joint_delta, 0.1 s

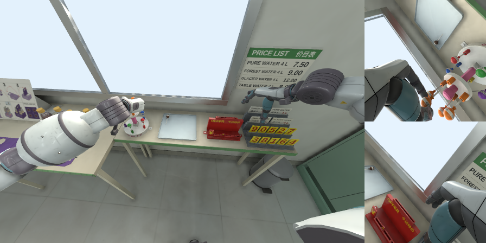R joints 61 95 -51 127 -117 44 -143, 569 -438 265, 10 2 -99, 98 15 10, 119, tips 21 -14 152, 30 130 154, 6 130 154. L joints 69 50 -61 125 12 -69 -32, 737 195 264, 81 51 -29, -40 84 36, 10, tips 22 -37 153, 23 -78 155, 9 -56 78. Torso joints 509. Base. Camera 174 -12 678, 67 -10 -74, -15 -99 0

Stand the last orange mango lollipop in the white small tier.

Rt500500500i500500500m500500500 L499498498497495500498490t501490497i502511497m500500500 B500500500
